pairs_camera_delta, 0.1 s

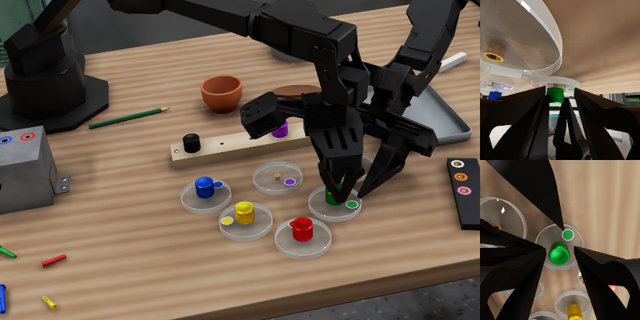R 125 35 813, 9 81 58, 5 57 -82, 36. L 147 32 830, -50 85 -15, 74 33 -58, 36. Camera 1258, -9 -81 -57

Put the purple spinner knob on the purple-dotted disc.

R: position x=+0 y=-1 z=-1 rotation rx=+0.0 ry=+0.0 rz=-0.1 grip=+3 | L: rotation rx=+0.0 ry=-0.1 rz=+0.0
